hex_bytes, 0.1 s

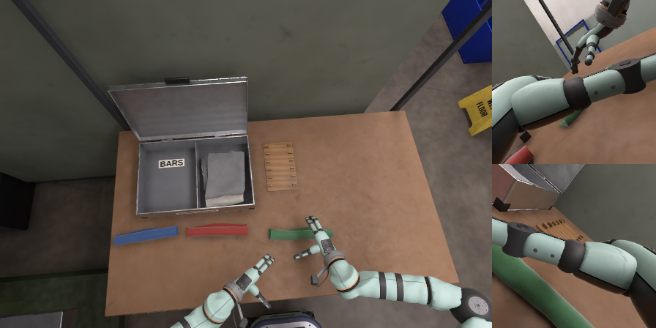R 227 992 104, -20 93 29, -14 -32 94, 81, tips 96 -5 53, 19 96 100, 3 99 103. L 58 988 -15, 49 85 19, -49 44 -75, 81, tips 96 4 53, 20 -96 100, 4 -99 103. Base. Camera 1891, 0 94 35, 100 0 0

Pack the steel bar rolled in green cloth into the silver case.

7DB8047E38487E67CD26C6B184A8617FC8117FF8008008008337BD8167FA7AB79523F6B17B885B8017EE7FD800800800800800800
